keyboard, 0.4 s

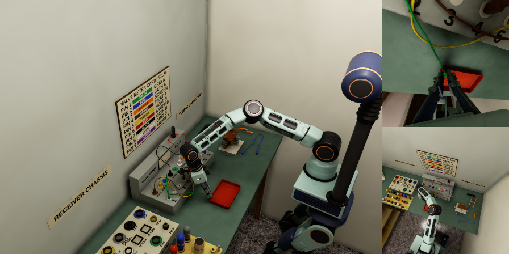R 83 1161 1123, 34 94 3, -6 -2 100, 11. Base. Camera 1226, 0 56 83, 100 0 0

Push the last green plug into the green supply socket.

> a1 r72 i10 e1 j10 x11
